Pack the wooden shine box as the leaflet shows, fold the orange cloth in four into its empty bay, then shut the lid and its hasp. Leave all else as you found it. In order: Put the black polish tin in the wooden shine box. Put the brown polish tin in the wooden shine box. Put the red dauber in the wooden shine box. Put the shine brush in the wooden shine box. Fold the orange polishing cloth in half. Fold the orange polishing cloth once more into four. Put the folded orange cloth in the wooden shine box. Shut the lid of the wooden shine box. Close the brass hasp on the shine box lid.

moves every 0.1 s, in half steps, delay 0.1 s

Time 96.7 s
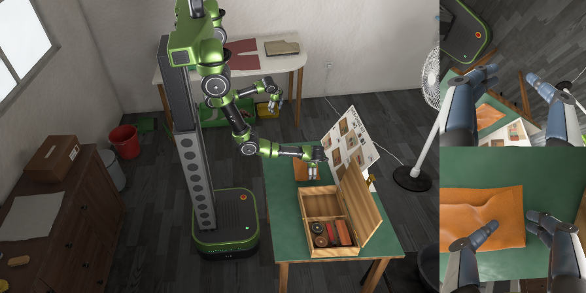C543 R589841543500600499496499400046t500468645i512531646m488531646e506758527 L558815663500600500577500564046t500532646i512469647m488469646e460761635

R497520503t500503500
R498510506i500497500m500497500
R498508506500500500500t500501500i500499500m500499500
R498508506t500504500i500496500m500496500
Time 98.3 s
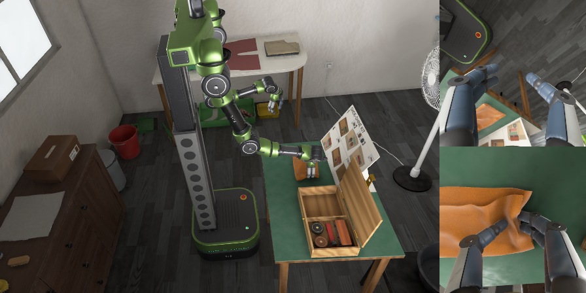C543 R589843547500600500496500400015t500484645i512516647m488518647e508758528 L558815664500600500577500564046t500532646i512469647m488469646e460761635

R498502506t500503501i500495500m500495500
R498502506m500495500
Rt500501499i500498499m500498499
Rt500505498i500495498m500495498
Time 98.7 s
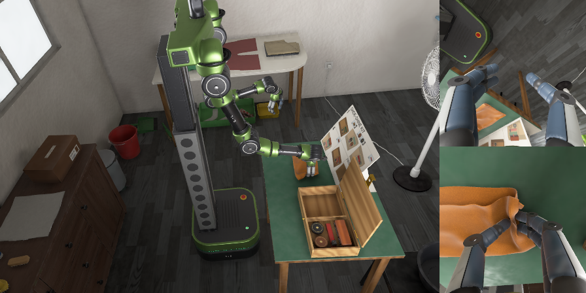C543 R589843548500600499496499400008t500488645i512512647m488514647e507758528 L558815663500600500577500564046t500532646i512469647m488469646e460761635

Rt500508497i500492497m500494498
R497502501m500494498
hold
hold
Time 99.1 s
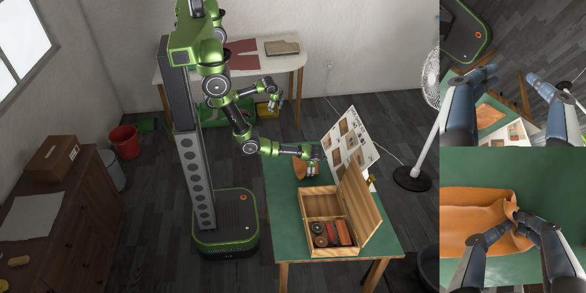C543 R589843548500600499496499400000t500493644i512509646m488510646e507758529 L558815663500600500577500564046t500532646i512469647m488469646e460761635

R497496501i500494498
R497492501
R497482503t500504498
R498472506m500496499
R499466508
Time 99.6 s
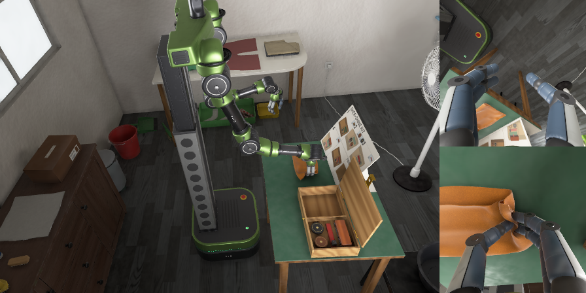C543 R589843548500600499496499400000t500493643i512508646m488509645e507758529 L558815663500600500577500564046t500532646i512469647m488469646e460761635

R499466508
R498474506
hold
hold
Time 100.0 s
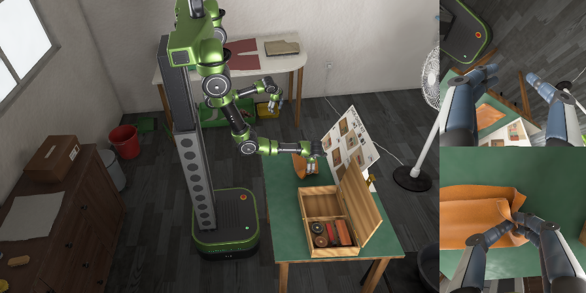C543 R589838550500600499496499400000t500494643i512507645m488508645e505758529 L558815663500600500577500564046t500532646i512469647m488469646e460761635

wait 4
R500500500
hold
hold
R500498500
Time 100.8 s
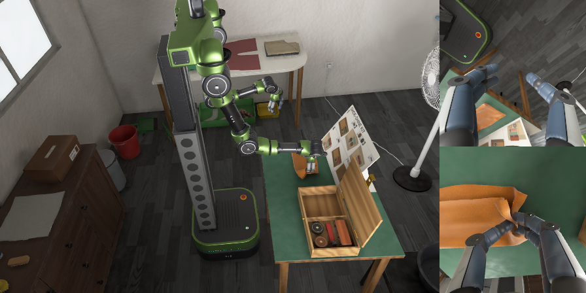C543 R589837550500600499496499400000t500494643i512507645m488508645e505758529 L558815663500600500577500564046t500532646i512469647m488469646e460761635

hold
hold
hold
hold
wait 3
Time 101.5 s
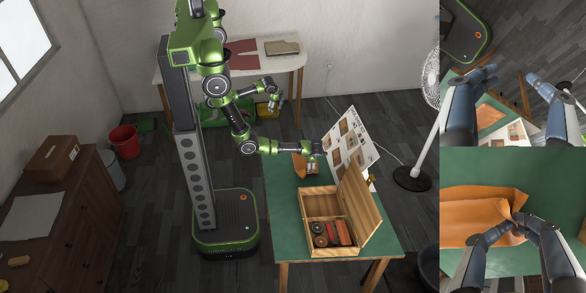C543 R590837550500600499496499400000t500494643i512507645m488508645e505758529 L558815663500600500577500564046t500532646i512469647m488469646e460761635

hold
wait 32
R498508495t500506498i500494498m500496498
R496518492503500499500t500508497i500493497m500494498
R497526490
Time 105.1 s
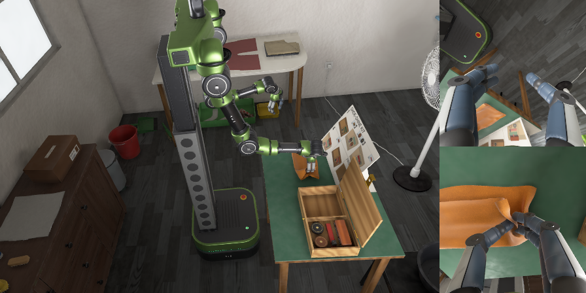C543 R589837550500600499496499400000t500494643i512507646m488508645e505758529 L558815663500600500577500564046t500532646i512469647m488469646e460761635

R497526490i500492497
R498518489t500504498i500495498m500496498
R498510489t500497500i500502500m500502500
Rt500492502i500506501m500506501
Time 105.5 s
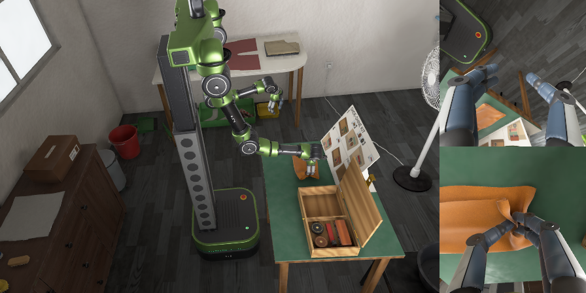C543 R589841548500600500496500400000t500494644i512508646m488508645e506758528 L558815663500600500577500564046t500532646i512469647m488469646e460761635

R497500490t500491502i500507501
R497500490502500501500t500490502i500509501m500510502
R497500490t500494501i500505500m500506501
R499500491t500494500i500506500m500506500
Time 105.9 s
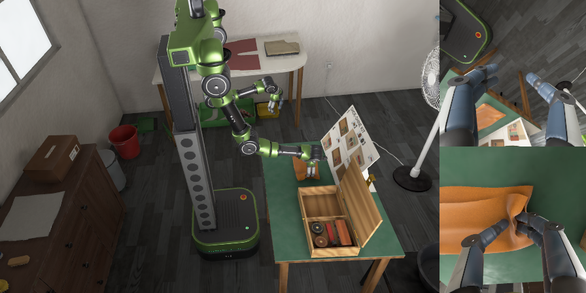C543 R589842547500600501496501400014t500484645i512515646m488515647e506758528 L558815663500600500577500564046t500532646i512469647m488469646e460761635

R499500491i500505500
R499498491t500495500i500508500m500505500
R497498490
R497498490t500494500i500506500m500506500
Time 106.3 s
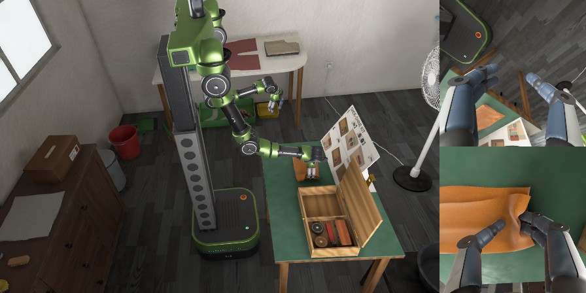C543 R589842545500600501496501400024t500479646i512521646m488520646e507758528 L558815663500600500577500564046t500532646i512469647m488469646e460761635

R498500489t500496500m500505500
R498500489t500494500i500505500m500509500
R500500489m500509501
R497500490t500494500i500506500m500514501
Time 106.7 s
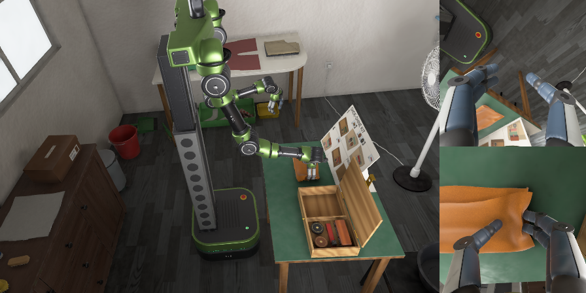C543 R589842544500600501496501400035t500473646i512526646m488523645e506758527 L558815663500600500577500564046t500532646i512469647m488469646e460761635

R499502491m500512501
R498504493m500505500
R499510497m500499500
R498512499m500496500
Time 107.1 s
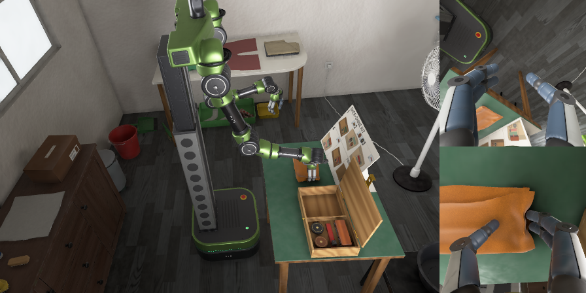C543 R589842542500600501496501400048t500468646i512531646m488535647e507758527 L558815663500600500577500564046t500532646i512469647m488469646e460761635

R498514499t500502500i500498500
R497510501t500501500i500500501m500499500
R499510504t500506499i500496500m500496500
R497510508t500511498i500493499m500492499
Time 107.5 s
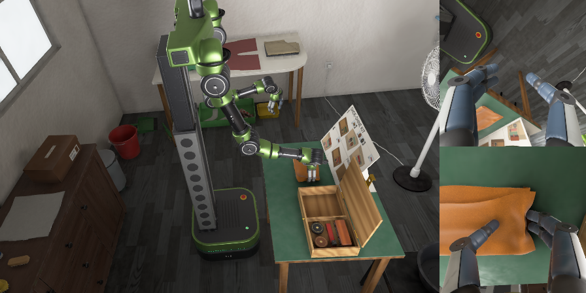C543 R589843542500600501496501400047t500469645i512531647m488534647e507758527 L558815663500600500577500564046t500532646i512469647m488469646e460761635

R499510508t500514497i500489498m500489498
R499510510t500512497m500488498
R496508511t500509498i500490498m500487498
R495508513t500506499i500493499m500486499
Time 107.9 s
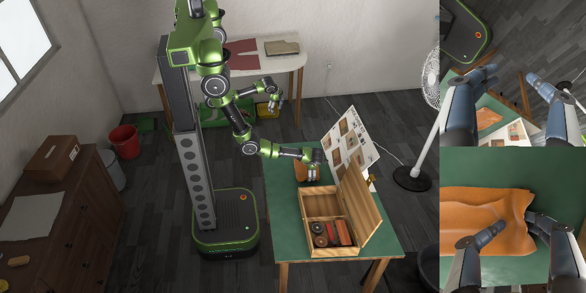C543 R589843543500600500496500400030t500480643i512523645m488533646e508757527 L558815663500600500577500564046t500532646i512469647m488469646e460761635

R495508513t500504499i500494499m500485498
R495506513t500504499i500495499
R495506513t500504499i500495499m500487498
R496506511m500489499
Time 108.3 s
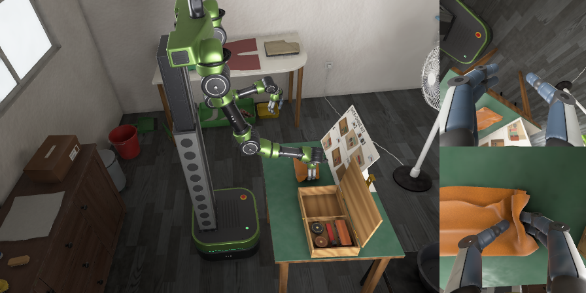C543 R590844545500600500496500400016t500487641i512517644m488524644e508757527 L558815663500600500577500564046t500532646i512469647m488469646e460761635

R496504511t500503500i500495500
R494502511t500503500i500494500m500495500
R496502511t500503500i500493499m500496500
R496502511t500503500i500492499m500496500
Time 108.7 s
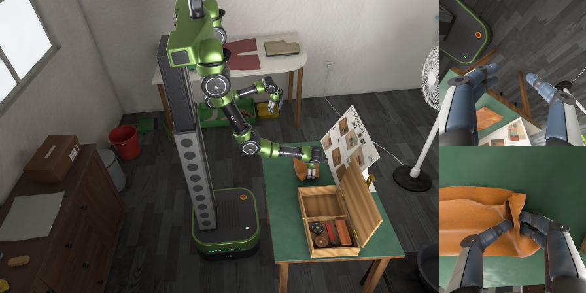C543 R590844546501600501496501400009t500490641i512517645m488515644e508758528 L558815663500600500577500564046t500532646i512469647m488469646e460761635

R496502511t500503499i500492498m500496499
R496502511t500503499i500493499m500495499
R496502511t500503499i500494499
hold
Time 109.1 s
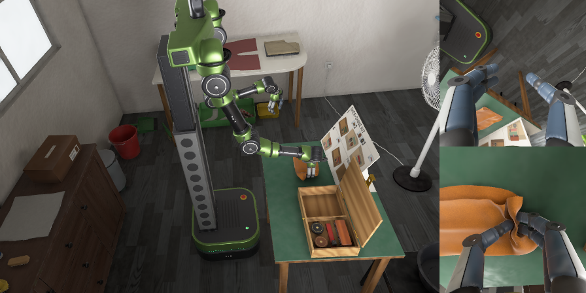C543 R590844547500600501496501400003t500493641i512513644m488513644e508758528 L558815663500600500577500564046t500532646i512469647m488469646e460761635

Rt500503500i500494499
Rm500496499
Rt500503499i500494498
Rt500504499i500493498
R496500501m500496499
R496496501
R497490503i500493498m500495499
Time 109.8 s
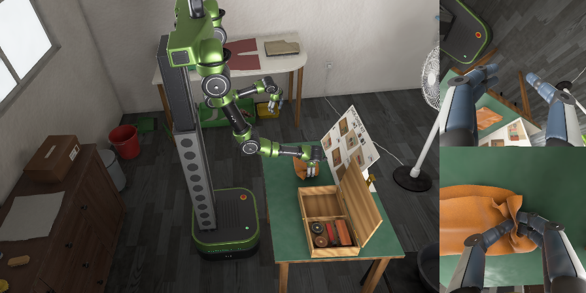C543 R590844548500600501496501400001t500494642i512512645m488512644e508758528 L558815663500600500577500564046t500532646i512469647m488469646e460761635

R496480505t500505498i500493498
R497470508i500493498
R497464508m500495498
R499468508t500505498i500494498
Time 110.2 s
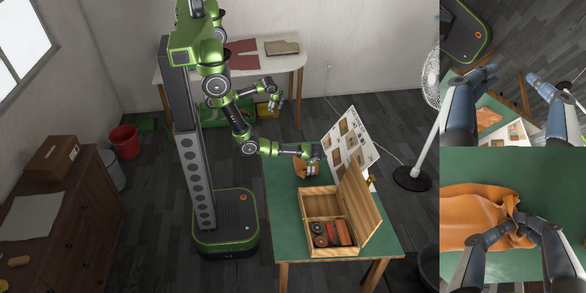C543 R589841549500600501496501400000t500494642i512509645m488511645e506758528 L558815663500600500577500564046t500532646i512469647m488469646e460761635

R499478504
hold
Rm500494498
hold
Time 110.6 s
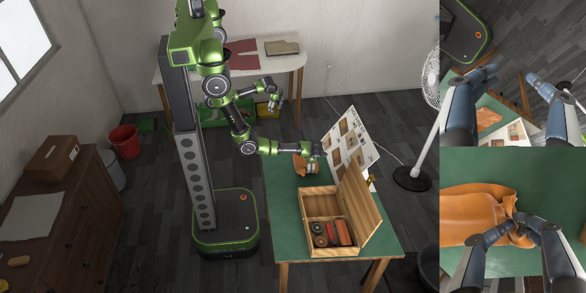C543 R589837550500600501496501400000t500494642i512508645m488510645e505758529 L558815663500600500577500564046t500532646i512469647m488469646e460761635

hold
R500470519t500506498
R500444536
R502428560
R503434575i500494498
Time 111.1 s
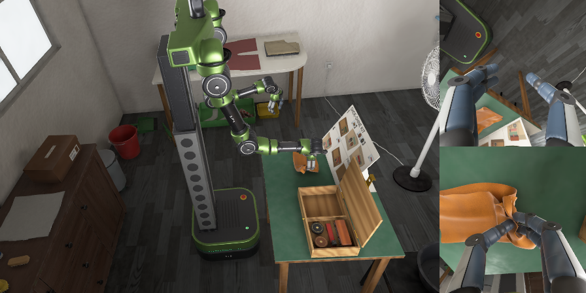C543 R590833553500600501496501400000t500494642i512509645m488510645e505759529 L558815663500600500577500564046t500532646i512469647m488469646e460761635

R504454591
R506478598
R506510598
R506536589500500500500
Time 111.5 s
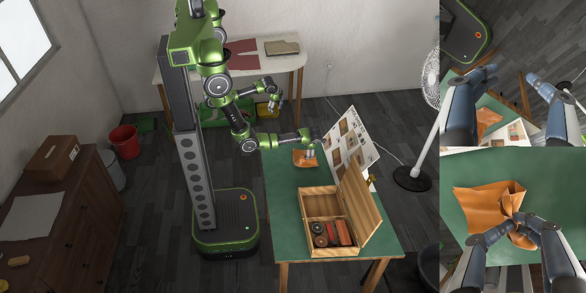C543 R590826566500600501496501400000t500494642i512509645m488510645e505758532 L558815663500600500577500564046t500532646i512469647m488469646e460761635

R504556572
R502566554
R501568534
R499562521m500494498
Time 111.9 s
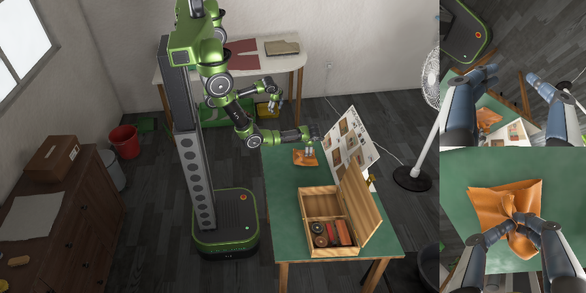C543 R591835578500600500496500400000t500494642i512508645m488510645e510756537 L558815664500600500577500564046t500532646i512469647m488469646e460761635

R499542515504500499500t500501499i500498499m500498499
R498522512509500499500t500491502i500506501m500505501
R499506510511500498500t500485503i500512502m500510502
R499500510511500498500t500484503i500513502m500511502
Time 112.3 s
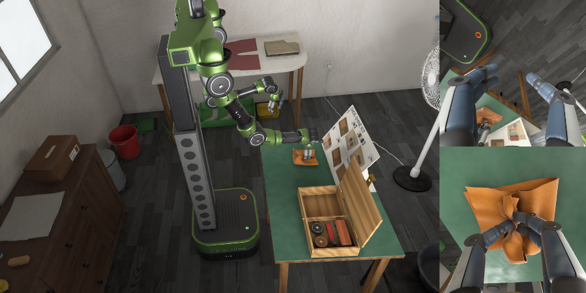C543 R592841581500600502496502400000t500493643i512509645m488511645e514755538 L558815664500600500577500564046t500532646i512469647m488469646e460761635

R499498515511500498500t500490502i500509501m500507501
R499496521511500498500
R500498530511500500500t500499500
R500498536511500500500i500501500
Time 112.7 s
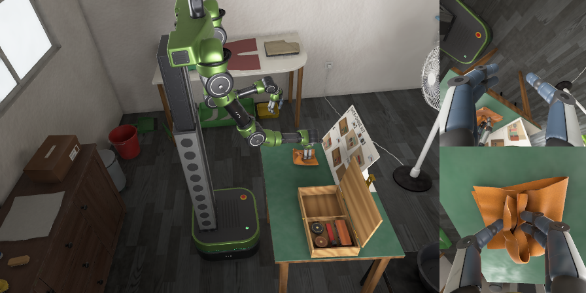C543 R592841583501600508496508400025t500478646i512521647m488521647e513755538 L558815663500600500577500564046t500532646i512469647m488469646e460761635

R502498541511500500500i500501500
R502498543511500500500
R501498545509500499500
R501496545509500499500i500499500
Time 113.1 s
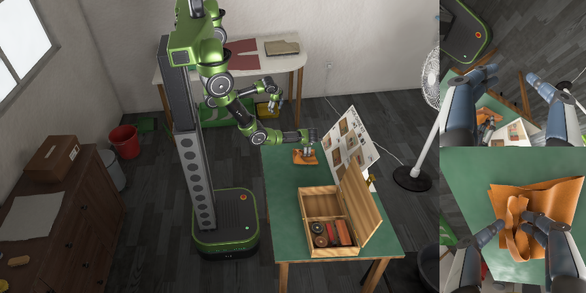C543 R592841590501599514496514401027t500478646i512523647m488521647e515754540 L558815663500600500577500564046t500532646i512469647m488469646e460761635

R501496545509500499500
R502494543509500499500t500496500i500503500m500504500
R501484539509500499500t500490500i500511500m500510500
R501466534i500512499
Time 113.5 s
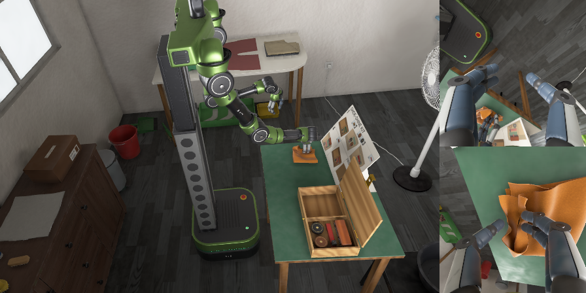C543 R593841596501598518496518402028t500477646i512522647m488521647e517753542 L558815664500600500577500564046t500532646i512469647m488469646e460761635

R500438523i500511499
R500420513i500503500
R499430504503500499500i500499500
R496458501502500501500
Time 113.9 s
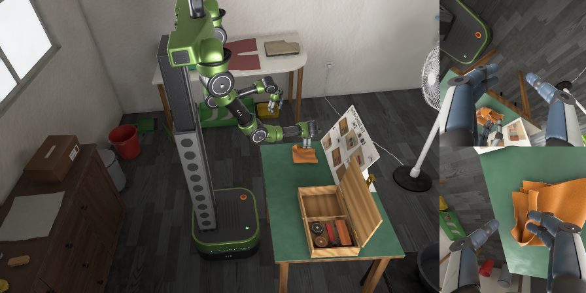C543 R593831601502598521496521402047t500468646i512534646m488531647e515753542 L558815664500600500577500564046t500532646i512469647m488469646e460761635

Ri500497500
hold
hold
R493506447489498500500t500504500i500497500m500496500
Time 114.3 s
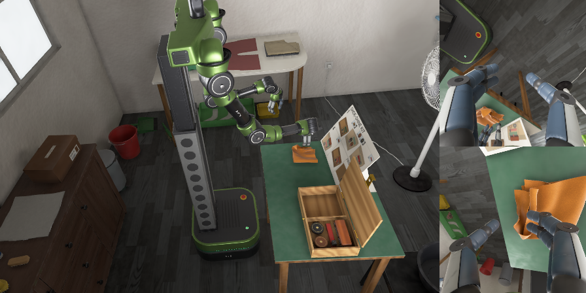C543 R593828601502598521496521402046t500468646i512531646m488531647e514754542 L558815664500600500577500564046t500532646i512469647m488469646e460761635

R485514393476498502500t500505500i500496500m500495500
R480524347465498502500i500496500
R481526338463498502500t500503499m500497499
R485522376471498503500t500501500i500498500m500499500
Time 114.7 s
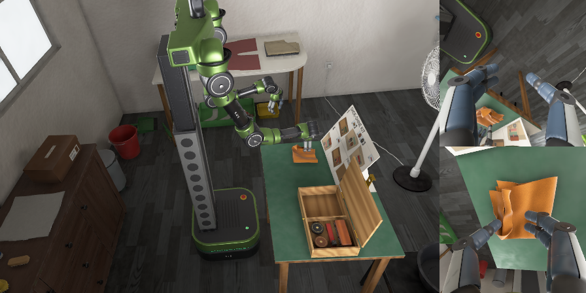C543 R591831586501600510497510401038t500472646i512527646m488526647e511756538 L558815664500600500577500564046t500532646i512469647m488469646e460761635

hold
hold
hold
hold
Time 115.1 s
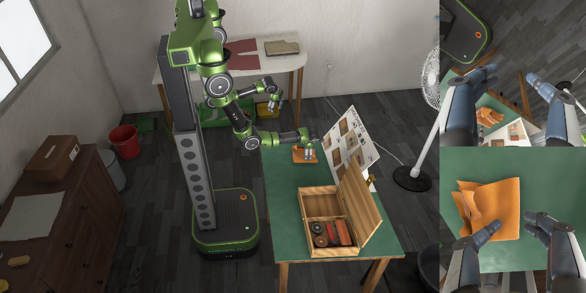C543 R590833573500600501498501400036t500473646i512526646m488526647e508757535 L558815663500600500577500564046t500532646i512469647m488469646e460761635

hold
R499518497498500499500
R497538497
R497552497
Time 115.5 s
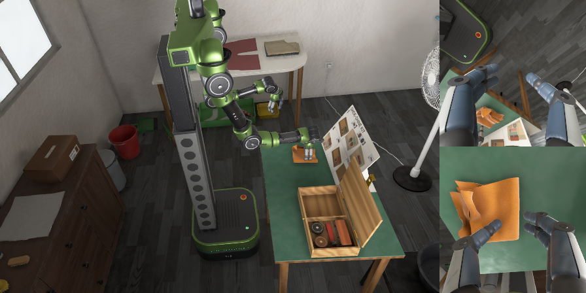C543 R590834573500600499498499400036t500473646i512526646m488526647e508757535 L558815663500600500577500564046t500532646i512469647m488469646e460761635

R496552499
R498544499499498497500
R496536499t500502500i500498500m500498500
R497522501t500504499m500497499
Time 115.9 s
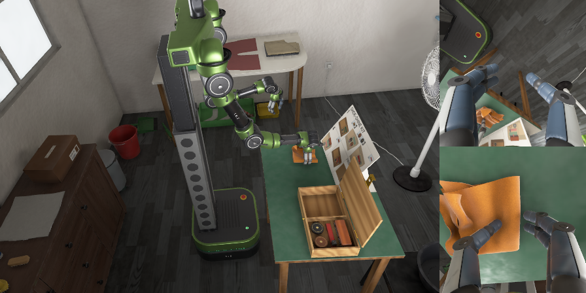C543 R590841573500600499498499400036t500473646i512526646m488526647e510756536 L558815663500600500577500564046t500532646i512469647m488469646e460761635

R497512503t500503500i500498500m500497500
R499512504t500501500m500499500
R499510504t500504499i500497499m500496499
R499510504t500508498i500493498m500493498
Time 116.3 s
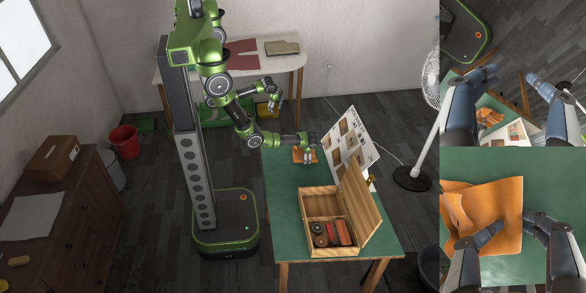C543 R590843574501600499499500400030t500477644i512524646m488523646e511756536 L558815664500600500577500564046t500532646i512469647m488469646e460761635

R498508506t500508498i500493498m500492498
R498506506t500507499i500494499
R496506505t500506499m500496499
R496504505t500505500i500497500m500497500
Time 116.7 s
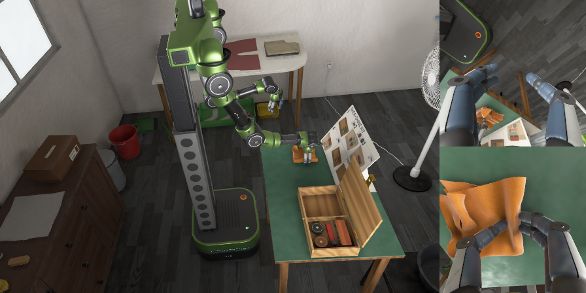C543 R590843575501600499499499400016t500483642i512517644m488516645e512756537 L558815664500600500577500564046t500532646i512469647m488469646e460761635

R496502505t500504500i500497500m500496500
R496502505t500504500i500496500
R496500505t500504500m500495499
R495500507i500496499
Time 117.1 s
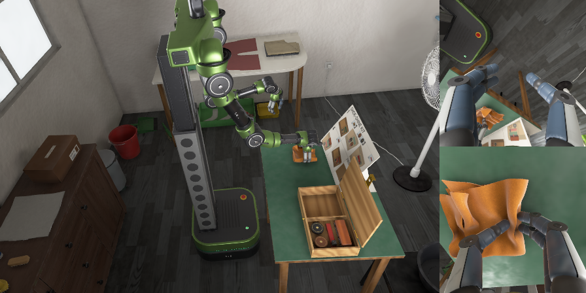C543 R590843576501600499499499400011t500487642i512516645m488516646e512755537 L558815663500600500577500564046t500532646i512469647m488469646e460761635

R497500508t500503500i500495499m500494499
Rt500503500i500495499m500494499
Ri500495499
Rt500503500i500494499m500493498
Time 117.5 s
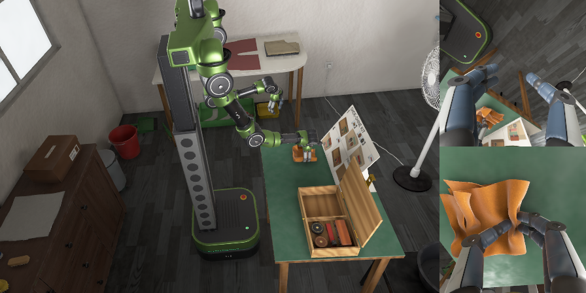C543 R590843577501600499499499400007t500490642i512514645m488515646e512755538 L558815663500600500577500564046t500532646i512469647m488469646e460761635

Rt500503499m500493498
R496502501t500503499i500495499m500493498
Rt500503499i500495499m500493498
R496498501t500503499
R496492501
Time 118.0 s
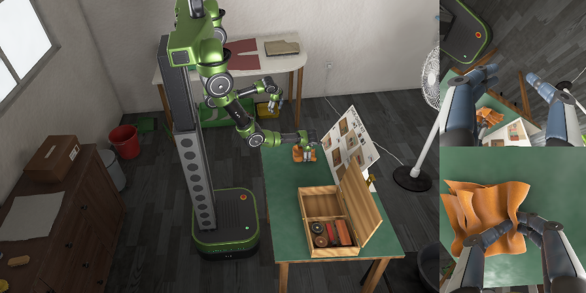C543 R590843577501600499499499400002t500492642i512511645m488512645e512755538 L558815663500600500577500564046t500532646i512469647m488469646e460761635

R497478497t500504499m500494498
R498464493i500496498
R498454489
R498452489i500496499m500495499
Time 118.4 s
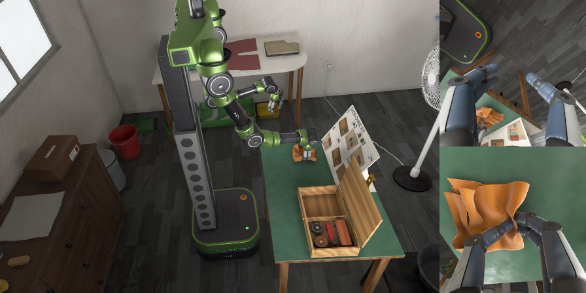C543 R590840577501600499499499400000t500493642i512509645m488509645e511756537 L558815664500600500577500564046t500532646i512469647m488469646e460761635

R497464490
Rt500504499
hold
hold
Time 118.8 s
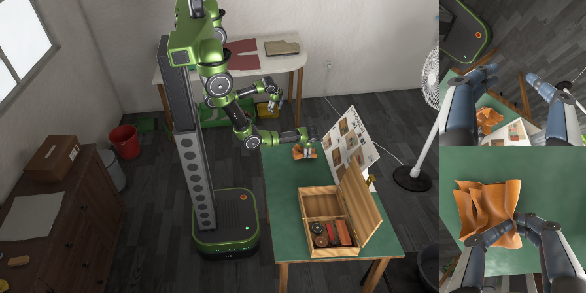C543 R590835575501600499499499400000t500493643i512508645m488508645e508757536 L558815663500600500577500564046t500532646i512469647m488469646e460761635

Rt500505498i500496498m500495498
hold
R498478495501500498500
R497444484501500492500
R496410471501500485500
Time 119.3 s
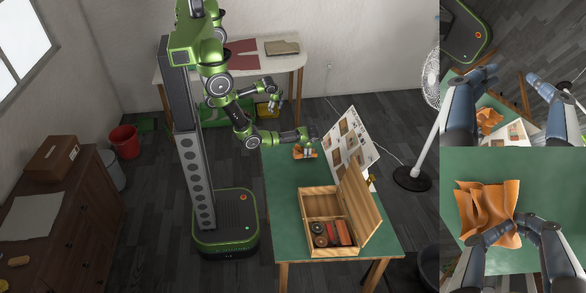C543 R590834575501600499499499400000t500493643i512508645m488508645e508757536 L558815664500600500577500564046t500532646i512469647m488469646e460761635

R494392457500500481500
R494390440500500481500
R495394420498500480500
R496408397500500481500
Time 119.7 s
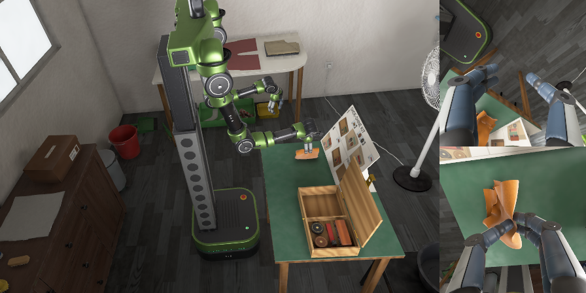C543 R589818568511599499498499400000t500493643i512508645m488508645e500760533 L558815663500600500577500564046t500532646i512469647m488469646e460761635

R500428381499500485500
R504452370500500489500
R506472362
R508486357499498497500
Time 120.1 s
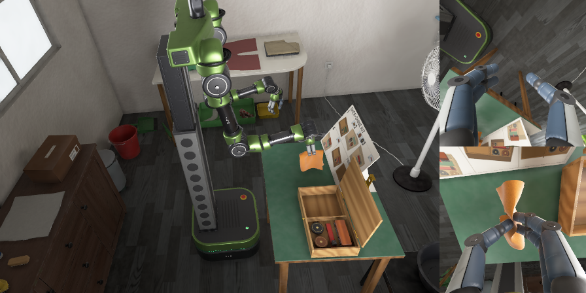C543 R590807553519598500499500400000t500493643i512508645m488508645e493761529 L558815663500600500577500564046t500532646i512469647m488469646e460761635

R510492353
R510494351
R510494351499498502500
R508496376
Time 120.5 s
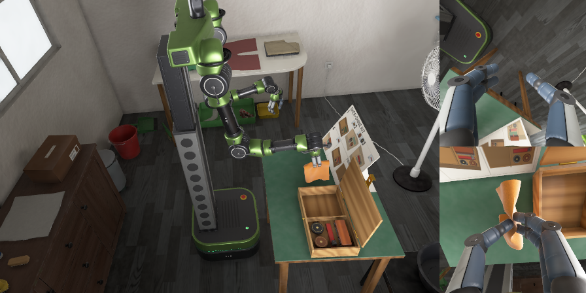C543 R592805527520598500500500400000t500493643i512508645m488508645e496761525 L558815663500600500577500564046t500532646i512469647m488469646e460761635

R503496418
hold
R500498489498500499500
hold
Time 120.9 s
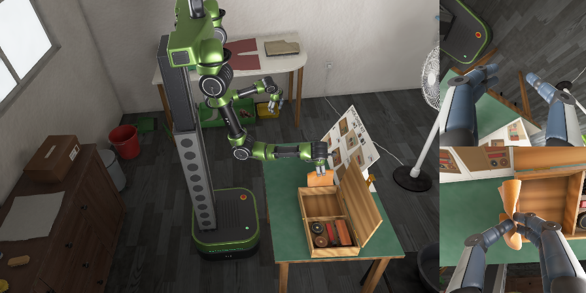C543 R593805514519598500500500400000t500493643i512508645m488508645e500760521 L558815663500600500577500564046t500532646i512469647m488469646e460761635

R498498499498500499500
hold
hold
hold
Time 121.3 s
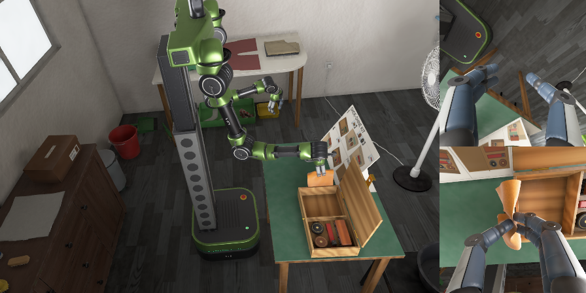C543 R593805514519598499500499400000t500493643i512508645m488508645e500760521 L558815663500600500577500564046t500532646i512469647m488469646e460761635

hold
hold
hold
hold
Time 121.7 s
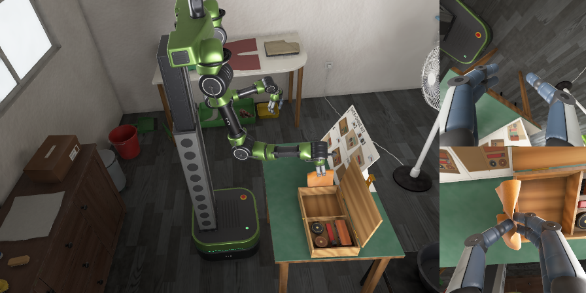C543 R593805514519598499500499400000t500493643i512508645m488508645e500760521 L558815663500600500577500564046t500532646i512469647m488469646e460761635

hold
hold
hold
hold
hold
